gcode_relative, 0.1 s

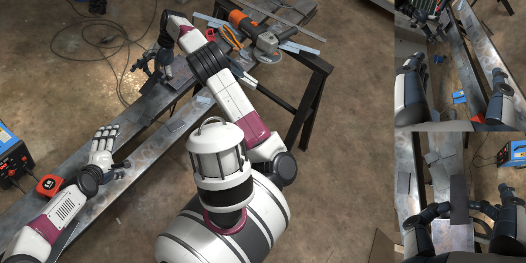R 649 -340 71, -1 42 -91, 100 1 0, 28, tips 0 -26 129, 23 78 145, 0 20 131, -23 78 145. L 490 -4 172, 29 -76 -58, -60 33 -73, 126, tips 0 76 145, 23 -74 147, 0 -74 146, -23 -74 147. Camera 3 366 1288, 27 -45 -85, -77 -64 9

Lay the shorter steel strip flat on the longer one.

T1 G91 G1 X-1.4 Y-19.6 Z10.9 A-0.4 B0.9 C-0.5 S13.0
T1 M100 (thumb) 0.0 1.1 -1.0
T1 M100 (middle) 0.0 -0.9 -1.9
T1 M100 (ring) 0.0 -1.7 0.0
